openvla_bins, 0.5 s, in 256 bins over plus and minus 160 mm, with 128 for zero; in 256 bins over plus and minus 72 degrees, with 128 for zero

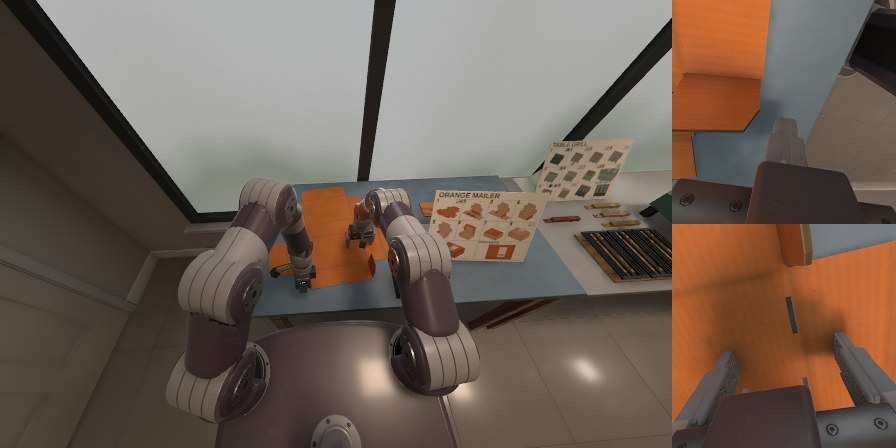R 102 85 996, 0 59 81, 99 -13 9, 94. L -120 239 820, -6 76 64, 17 64 -75, 0. Base. Camera 859, 0 -61 -80

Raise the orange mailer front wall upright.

104 139 116 129 132 133 255 106 133 125 127 132 129 0 128 128 128
